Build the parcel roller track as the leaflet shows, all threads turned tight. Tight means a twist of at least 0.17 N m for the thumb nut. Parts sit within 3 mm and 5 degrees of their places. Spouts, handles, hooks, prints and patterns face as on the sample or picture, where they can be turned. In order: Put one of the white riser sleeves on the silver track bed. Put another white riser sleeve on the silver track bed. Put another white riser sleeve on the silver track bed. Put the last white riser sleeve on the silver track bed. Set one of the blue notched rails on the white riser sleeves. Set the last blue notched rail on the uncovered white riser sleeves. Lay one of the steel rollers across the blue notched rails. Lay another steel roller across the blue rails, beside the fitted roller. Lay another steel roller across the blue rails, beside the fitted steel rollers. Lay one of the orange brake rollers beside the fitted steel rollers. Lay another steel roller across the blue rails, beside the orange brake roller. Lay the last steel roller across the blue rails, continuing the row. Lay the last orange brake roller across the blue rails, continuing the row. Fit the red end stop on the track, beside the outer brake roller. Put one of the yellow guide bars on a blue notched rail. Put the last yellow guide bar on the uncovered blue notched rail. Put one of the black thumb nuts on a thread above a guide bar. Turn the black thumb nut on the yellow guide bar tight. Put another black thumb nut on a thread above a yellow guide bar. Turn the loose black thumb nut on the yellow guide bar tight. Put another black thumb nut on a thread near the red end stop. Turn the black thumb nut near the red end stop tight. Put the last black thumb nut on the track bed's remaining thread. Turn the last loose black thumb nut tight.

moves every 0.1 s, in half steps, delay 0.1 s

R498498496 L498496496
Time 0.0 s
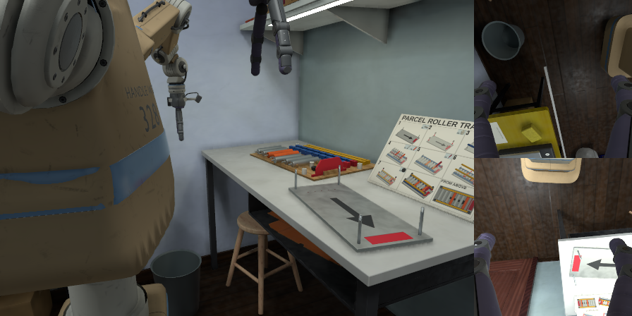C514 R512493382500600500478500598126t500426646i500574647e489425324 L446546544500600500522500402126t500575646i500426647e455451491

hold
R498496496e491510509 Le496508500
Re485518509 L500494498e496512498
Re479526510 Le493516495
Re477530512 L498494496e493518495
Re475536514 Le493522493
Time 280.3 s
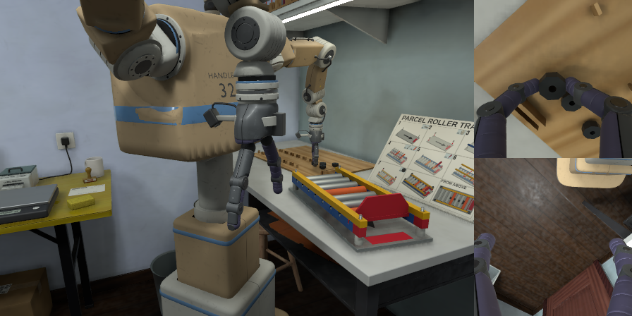C514 R507543365500600500550500587126t500426646i500574647e470446334 L584591599500600500512500599024t500520646i500479646e577477565

L496406500
L498414498
L498428498
L496448500
L496468500
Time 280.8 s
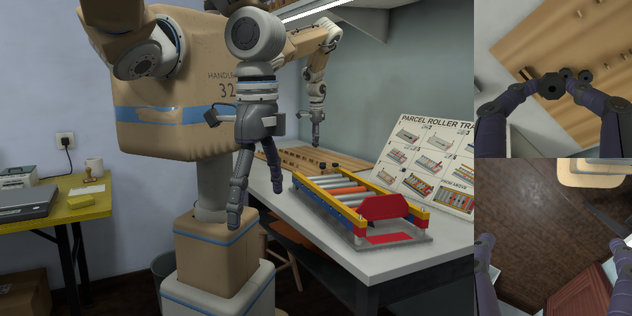C514 R506543365500600500550500587126t500426646i500574647e470446334 L584569599501600500511499599024t500520646i500479646e579462557

L496484500
hold
L498496500
hold
hold
B501492500
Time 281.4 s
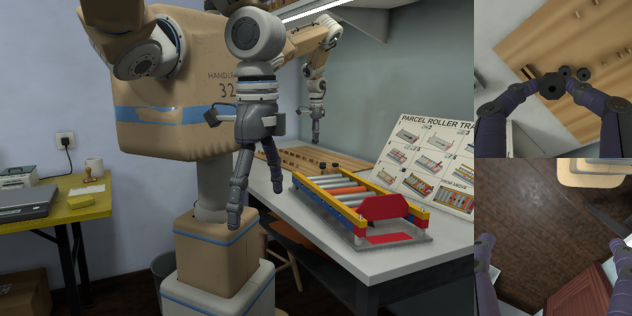C514 R507543365500600500550500587126t500426646i500574647e470446334 L584567599500600500512500599024t500520646i500479646e579460556

B502478501
B503464502
B503453502
R493500493 B504446501
B505443501
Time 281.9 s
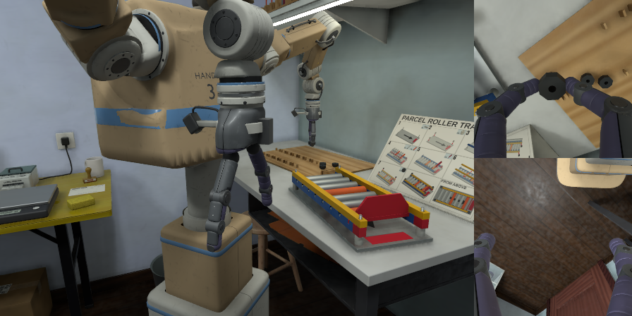C514 R499543349500600500550500587126t500426646i500574647e463447321 L576566584500600500511500599024t500520646i500479646e573459543

B505445502
B504451502
B503463501
B501476501
L500500504
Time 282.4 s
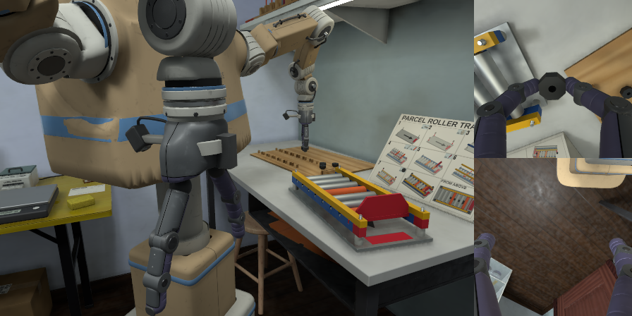C514 R489543326500600500549500587126t500426646i500574647e454446297 L564566561500600500511500599024t500520646i500479646e561460520

hold
hold
hold
hold
hold
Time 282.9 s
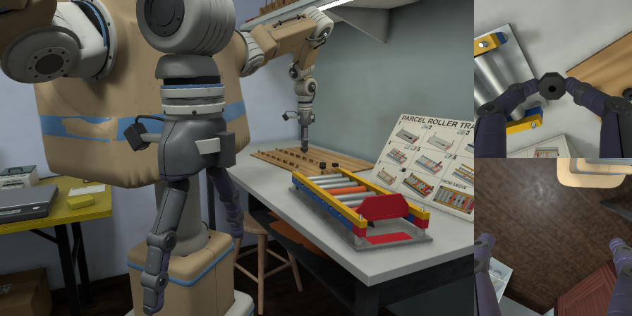C514 R489543326500600500549500587126t500426646i500574647e453446295 L564567561500600500510500599024t500520646i500479646e560460518

hold
hold
hold
hold
L493496493500484500500
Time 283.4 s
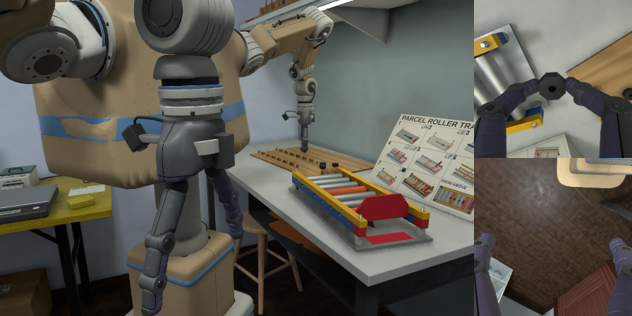C514 R489543326500600500549500587126t500426646i500574647e453446295 L564567561500600500510500599024t500520646i500479646e560460518

L489496487500468500500
L486496479500452500500
L484496477500440500500
L484496475500434500500
L484498475500434500500
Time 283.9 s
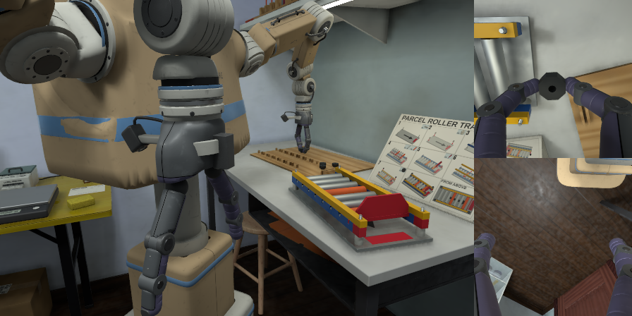C514 R489543326500600500549500587126t500426646i500574647e453446295 L561567557500600500471500596024t500520646i500479646e559457517

L482498474500434500500
L482496474500436500500
L484496475500436500500
L484498475500434500500
L484498473500434500500
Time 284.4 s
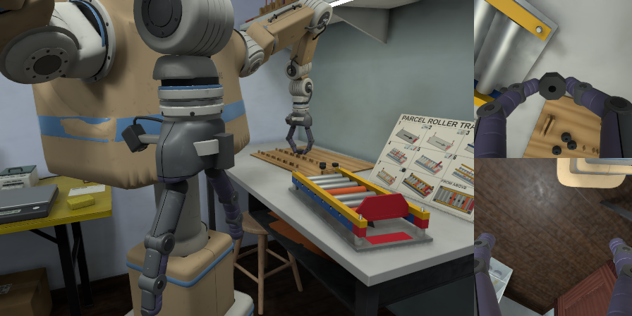C514 R489543326500600500549500587126t500426646i500574647e453446295 L558567550500600501421500561024t500520646i500479646e558452516

L482496474500434500500
L482496476498434500500
L482496476498434500500
L484498475500436500500
L484498473500436500500
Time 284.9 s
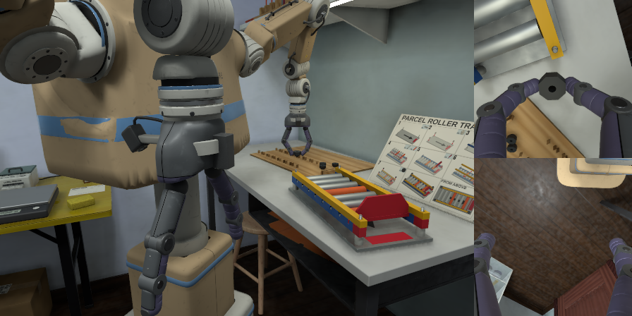C514 R489543326500600500549500587126t500426646i500574647e453446295 L553567543500600500400500504024t500520646i500479646e556448515

L486496479500448500500
L489496487500464500500
L491496493500478500500
L496496496500490500500
hold
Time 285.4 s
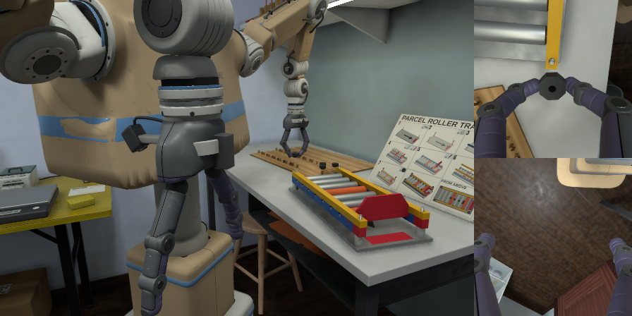C514 R489543326500600500549500587126t500426646i500574647e453446295 L551567539500600500405500468024t500520646i500479646e555446515

hold
L496498498500500500500
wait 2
L498506498500496500500
L500516496500490498500e497512514
L501528494498484498500e498520522
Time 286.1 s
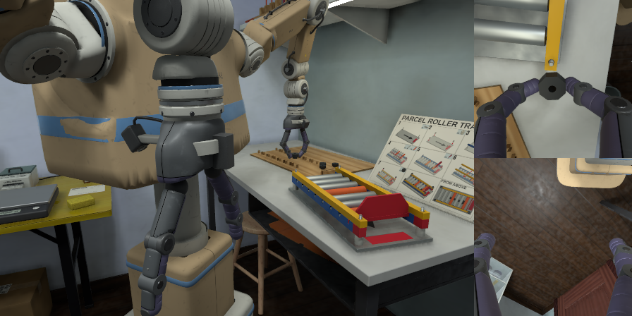C514 R489543326500600500549500587126t500426646i500574647e453446295 L551568539500600500406500465024t500520646i500479646e555447515

L501536492498482498500e500528524
L499534494500486498500
L498526496500492498500
L498518498500496500500
L498512498
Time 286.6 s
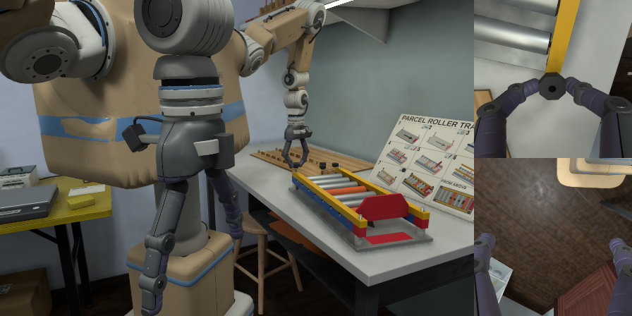C514 R489543326500600500549500587126t500426646i500574647e453446295 L552577537501600499411500454024t500520646i500479646e555453520

L498508500
L498508500500502500500
L498504500500516500500
L498500500500536498500
L498500500500568498500
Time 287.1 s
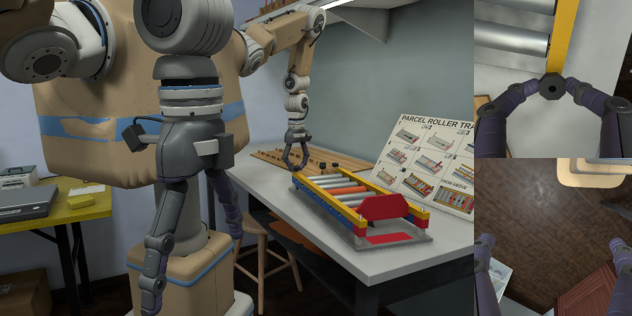C514 R489543326500600500549500587126t500426646i500574647e453446295 L552580537500600499408500462024t500520646i500479646e555456522

L498500500502596500500
L498498500502610500500
L498498500500612500500
L498500500500612500500
L498500500500612500500
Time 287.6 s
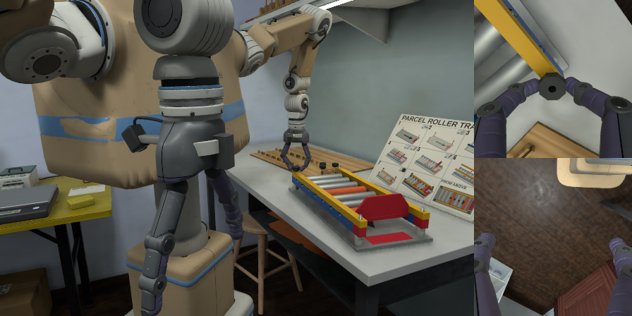C514 R489543326500600500549500587126t500426646i500574647e453446295 L552580538500600499413500549024t500520646i500479646e559458518

L498498500500612500500
L498498498500610500500e513508485
L498498498500610500500
L498498498500612500500
L498498498500612500500
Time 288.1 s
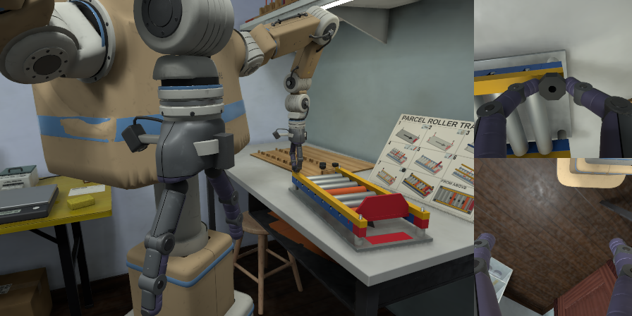C514 R489543326500600500549500587126t500426646i500574647e453446295 L552580538499600500498500600024t500520646i500479646e563461514

L496498498500610500500
L496498498500612500500
L496498498502612500500e511512485
L496498498502612500500
L496498500500612500500
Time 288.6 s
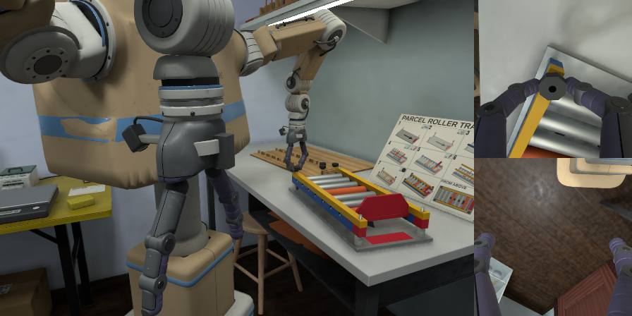C514 R489543326500600500549500587126t500426646i500574647e453446295 L552580538500600501585500552024t500520646i500480646e567464509

L496498500500610500500
L496498500500612500500
L496498500500612500500
L496498500500612500500
L496498500500610500500e507514489
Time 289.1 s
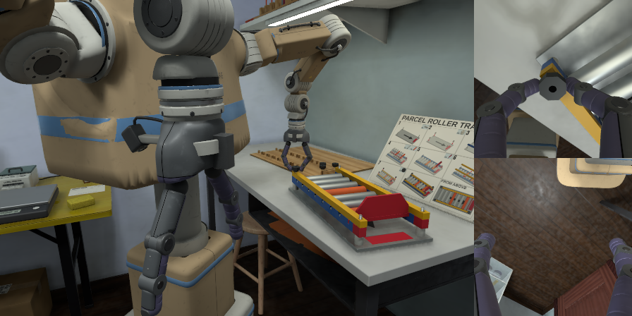C514 R489543326500600500549500587126t500426646i500574647e453446295 L552580537501600501588500453024t500520646i500480646e570469505

L496498500500612500500
L496498500500610500500
L496498500500610500500
L496498502500612500500
L496498502500606500500e505514491
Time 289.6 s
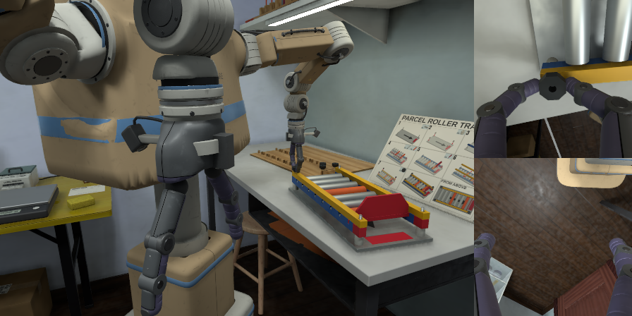C514 R489543326500600500549500587126t500426646i500574647e453446295 L552580537501600500505500400024t500520646i500480646e571474503

L496498500500580500500
L496498500500548500500
L498498500500522500500
hold
hold
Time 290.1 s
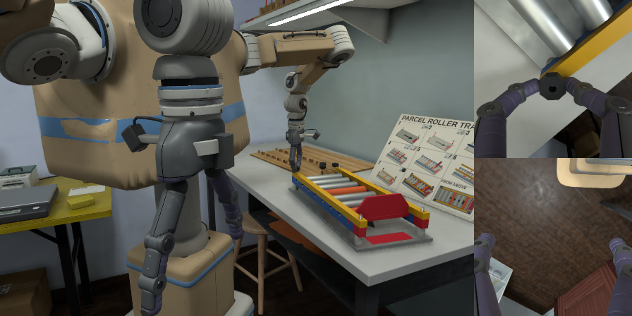C514 R489543326500600500549500587126t500426646i500574647e453446295 L552580537501600500454500411024t500520646i500480646e572477501

L496498500500496498500t500492497i500512496
L496496500500490498500t500497499i500504499
L498494500500480500500t500501500i500499500
L498494500500464500500t500503500i500497500
L496494500500434500500t500504500i500496500
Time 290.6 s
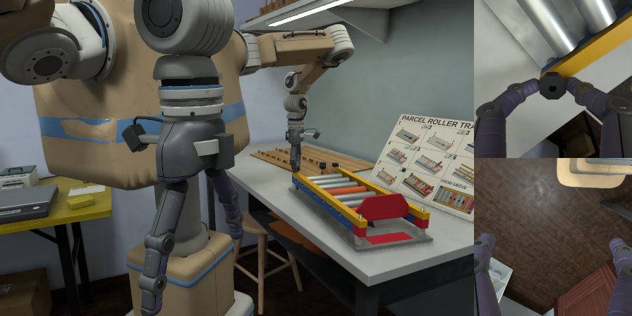C514 R489543326500600500549500587126t500426646i500574647e453446295 L552580538501600500465500406027t500522646i500478646e572477502

L498494500500408500500
L498496498500398500500i500498500e496478504
L498498498500394500500
L498498500500390500500t500501500
L498496500500392500500
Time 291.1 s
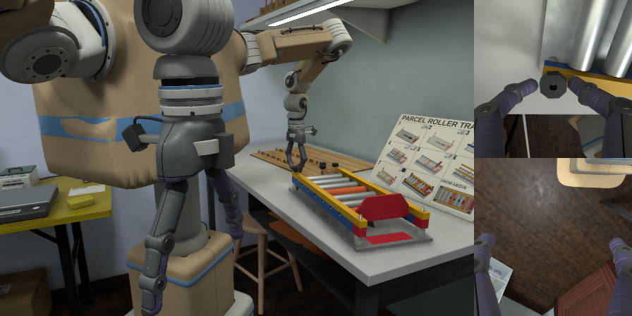C514 R489543326500600500549500587126t500426646i500574647e453446295 L552580538501600500549500413033t500525646i500475646e571472504

L498496498502392500500t500501500i500499500
L498496498502394500500t500501500e493480507
L498496498500392500500
L498496500500392500500
L498498500500392500500
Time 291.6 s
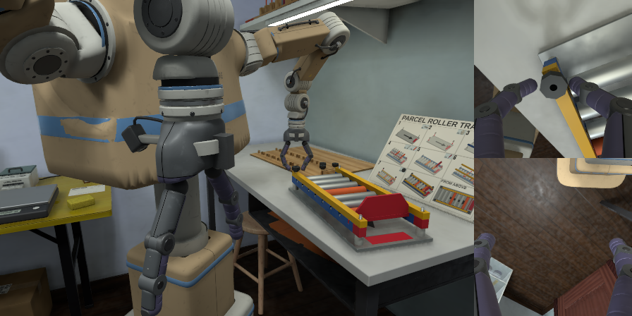C514 R489543326500600500549500587126t500426646i500574647e453446295 L552579538500600501600500495036t500526646i500474646e569467506

L498498498500394500500
L496496498500392500500
L498496500500394500500e487482515
L498498500500392500500
L498498498500392500500
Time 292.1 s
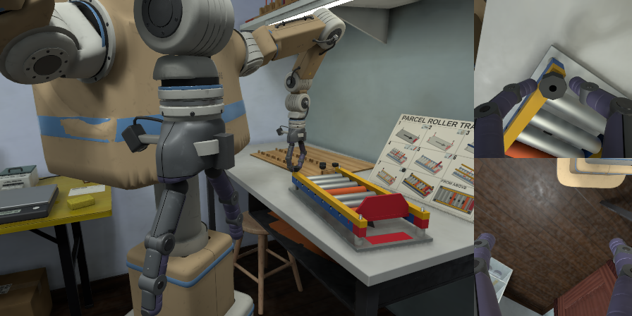C514 R489543326500600500549500587126t500426646i500574647e453446295 L552580538499600500559500581036t500527646i500474646e566464510

L498496498500392500500
L498496500500392500500
L496496500502392500500
L498496500502392500500
L498498498500392500500e484488520
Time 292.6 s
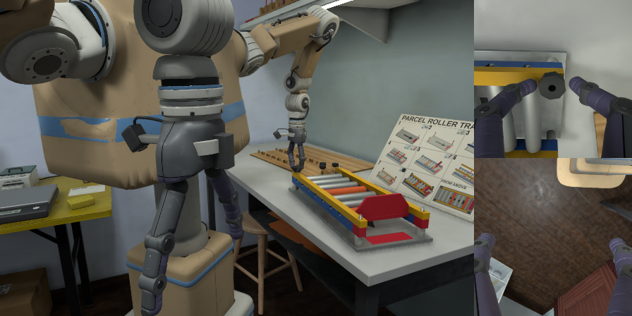C514 R489543326500600500549500587126t500426646i500574647e453446295 L552579538499600500463500593036t500527646i500474646e563460514

L498498498500394500500
L496496500500392500500
L496496500500392498500
L496498498500392498500
L498498498500396500500
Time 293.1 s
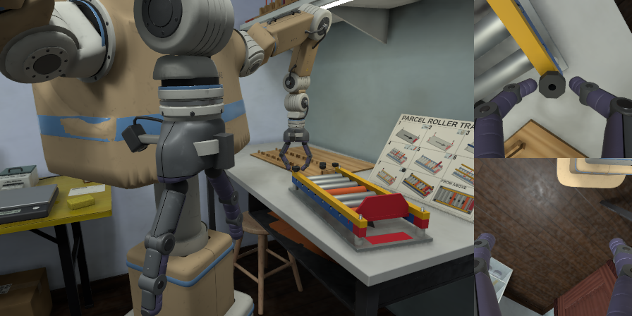C514 R489543326500600500549500587126t500426646i500574647e453446295 L552580538500600499402500520036t500527646i500474646e559457518

L498496500500422500500
L498496500500450500500t500495500i500504500
L498496500500470500500
L498496498500482500500i500504500
L496498498500496500500t500495500i500504500
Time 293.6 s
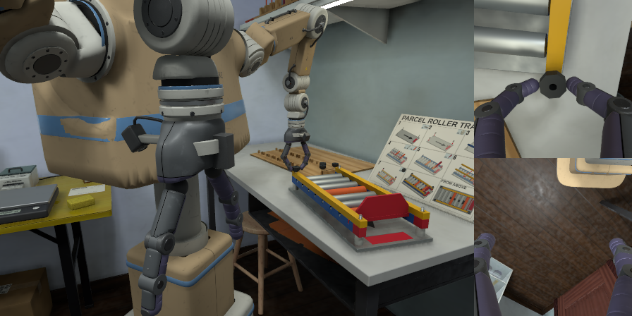C514 R489543326500600500549500587126t500426646i500574647e453446295 L552579538500600499406500465029t500523646i500477646e556456521

L498498500500514500500i500504500
L498496500500552500500t500499500i500501500
L498496500500588498500t500491496i500515495
L498498500500606500500t500481492i500528488e511506489
L498498498500608500500t500475488i500536481
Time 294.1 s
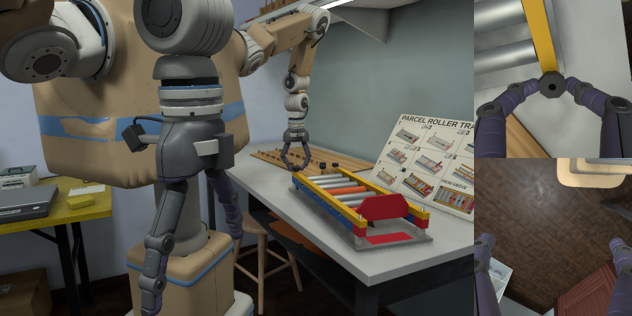C514 R489543326500600500549500587126t500426646i500574647e453446295 L552580538500600499400500509024t500520646i500479646e558457519

L498496498500606500500
L498496498500608500500t500475488i500536481
L498496498500608500500
L496496498500606500500
L496496498500608500500
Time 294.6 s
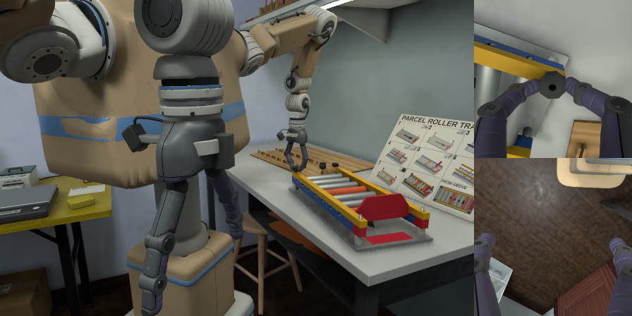C514 R489543326500600500549500587126t500426646i500574647e453446295 L552580538499600499454500589022t500519645i500480646e562459515

L496496498500606500500
L496496498500606500500e511508485
L496496498500606500500
L496494500500608500500
L496496500500606500500
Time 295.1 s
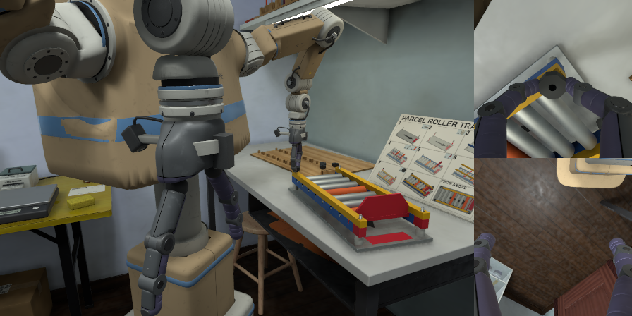C514 R489543326500600500549500587126t500426646i500574647e453446295 L552580538499600500549500587022t500519645i500480646e565462511

L496496500500608500500
L494494501500606500500
L494494501500608498500e511512485
L496496500500606498500
L496496500502608500500e507510489
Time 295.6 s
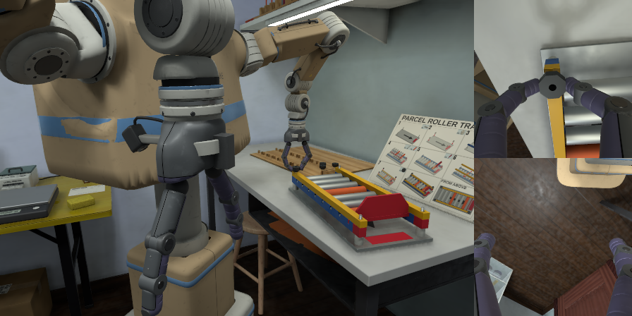C514 R489543326500600500549500587126t500426646i500574647e453446295 L552580537500600501600500506022t500519645i500480646e568467507

L496494500502608500500
L496494502500604500500
L496494502500606500500
L496494502500608500500
L496494502500606500500
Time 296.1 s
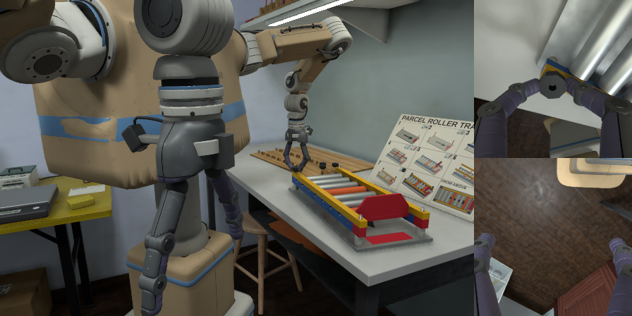C514 R489543326500600500549500587126t500426646i500574647e453446295 L552580537501600501559500419022t500519645i500480646e570471504

L496494502500606500500
L498494502500608498500e505514491
L498494502500606498500
L498494500502600500500
L498494500502564500500
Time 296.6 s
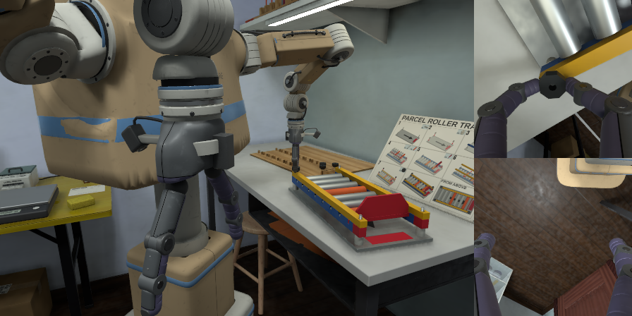C514 R489543326500600500549500587126t500426646i500574647e453446295 L552580537501600499465500406022t500519645i500480646e572476502

L498494500500524500500
hold
hold
L498494500500496498500t500481492i500528488
L498494500500490498500t500493498i500510497
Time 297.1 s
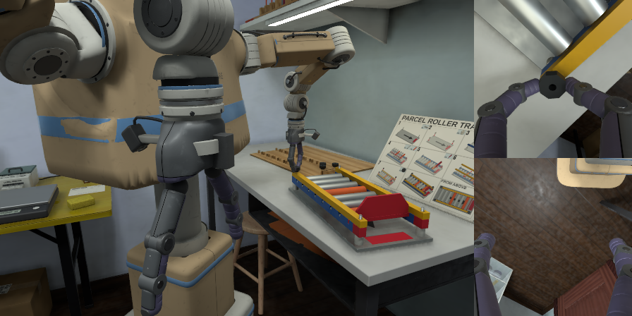C514 R489543326500600500549500587126t500426646i500574647e453446295 L552580538501600500448500415022t500519645i500480646e572478501

L498496500500478500500t500501500i500499500
L498496500500464500500t500503500i500497500
L498498500500436500500t500504500i500496500e497482506
L498498500500408500500
L498498498500394500500
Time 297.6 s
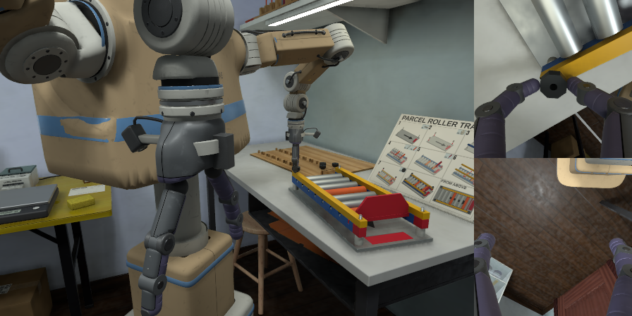C514 R489543326500600500549500587126t500426646i500574647e453446295 L552580538501600500484500401031t500524646i500477646e572476502

L496496498500394500500
L498496498500390500500
L498496500500392500500t500501500i500499500
L498496498500394500500
L498496498500392500500i500499500e491478511
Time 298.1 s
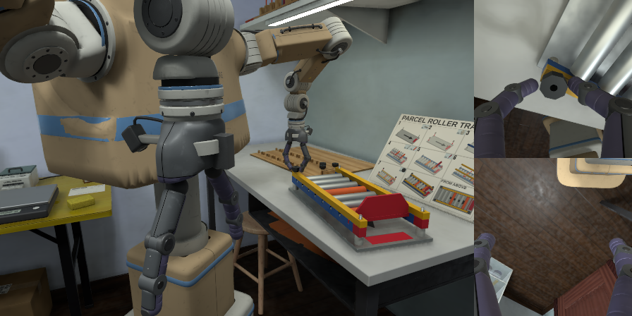C514 R489543326500600500549500587126t500426646i500574647e453446295 L552580538501600501575500434033t500525646i500475646e570471504

L496498498502394500500t500501500i500499500
L496498500502392500500
L498496500500394500500
L498496498500394500500
L498496498500392500500
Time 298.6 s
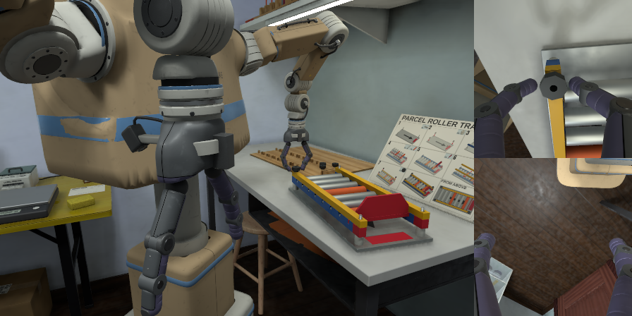C514 R489543326500600500549500587126t500426646i500574647e453446295 L552580538500600501596500527036t500526646i500474646e568466507

L498496498500394500500
L498498500500392500500e485482517
L498498500500394500500
L498496500500394500500
L498496500500392500500
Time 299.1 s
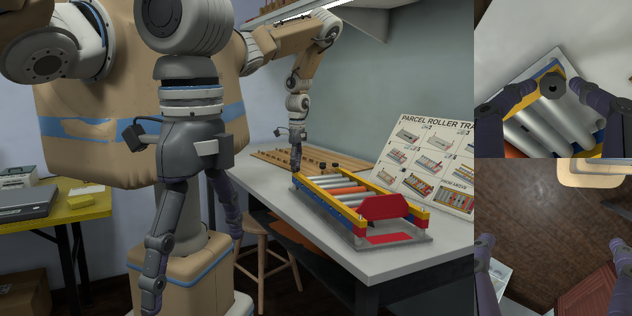C514 R489543326500600500549500587126t500426646i500574647e453446295 L552580538499600500530500595036t500526646i500474646e565462511

L496498500500392500500
L498496498500394500500
L498496498500392500500
L496496500500394500500
L496498500500394500500
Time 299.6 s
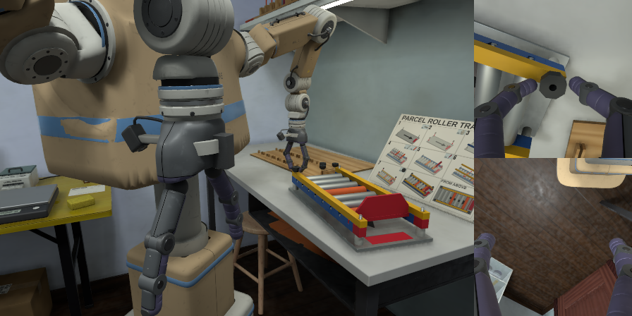C514 R489543326500600500549500587126t500426646i500574647e453446295 L552580538499600499435500576036t500526646i500474646e561459515

L498498500500394500500e483488518
L498496500500394500500
L498496498500396500500
L496498498502422500500
L498498498502450500500t500495500i500505500
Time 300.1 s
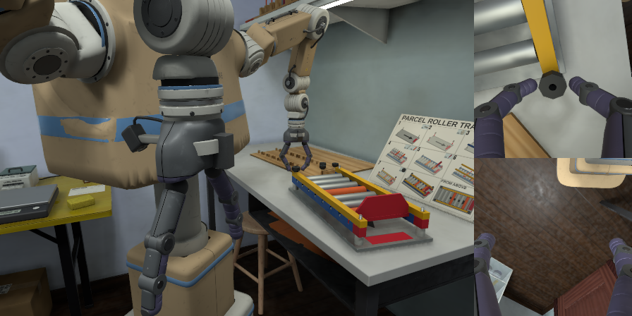C514 R489543326500600500549500587126t500426646i500574647e453446295 L552580538500600499400500491036t500526646i500474646e557457520

L498496500500470500500
L498496500500482500500t500495500
L496496500500496500500t500495500i500505500
L498496498500514500500t500499500i500501500
L498498498500552500500t500491497i500515495
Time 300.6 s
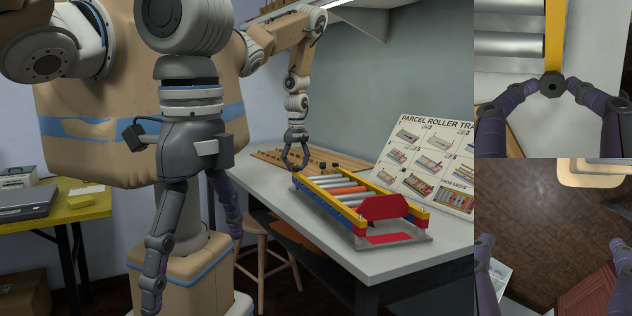C514 R489543326500600500549500587126t500426646i500574647e453446295 L552580538500600499404500473027t500521646i500478647e556456521

L498498500500586498500t500481492i500528487
L498496500500604500500t500475488i500537481
L498496498500604500500
L498496498500606500500t500475488i500536481e511504487
L496496498500604500500
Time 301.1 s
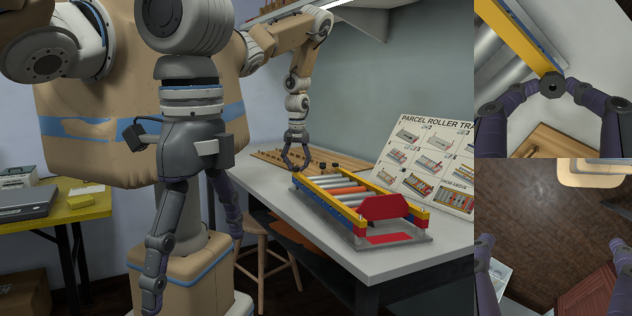C514 R489543326500600500549500587126t500426646i500574647e453446295 L552580538500600499415500552023t500520645i500480646e560458517

L496496498500606500500
L496494498500606500500
L496494498500606500500
L496496498500604500500
L496494498500608500500
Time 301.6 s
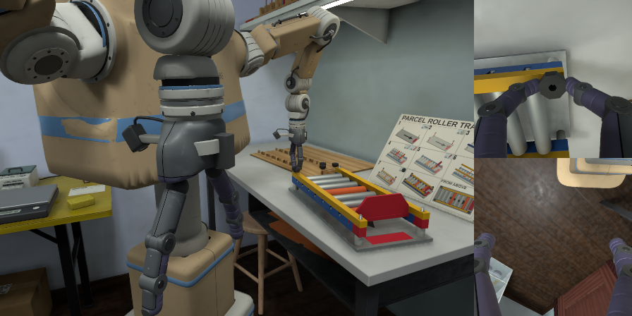C514 R489543326500600500549500587126t500426646i500574647e453446295 L552580538499600500496500600023t500520645i500480646e563461514

L496494500500608500500
L496496500502606500500
L496494500502606500500e511510485
L496494500500606500500
L496496500500604500500
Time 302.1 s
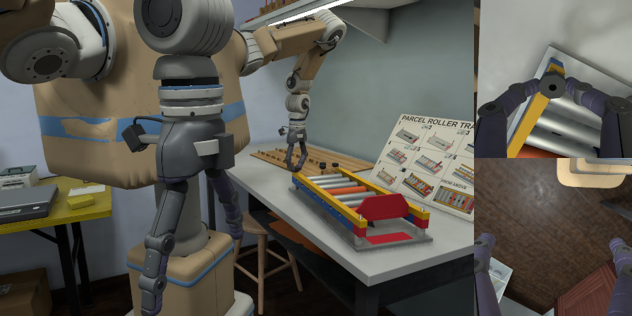C514 R489543326500600500549500587126t500426646i500574647e453446295 L552580537499600501581500558023t500520645i500480646e567464509

L496494500500606500500
L496494500500606500500
L496494500500604500500
L496494500502606498500e505510491
L496494502502606498500
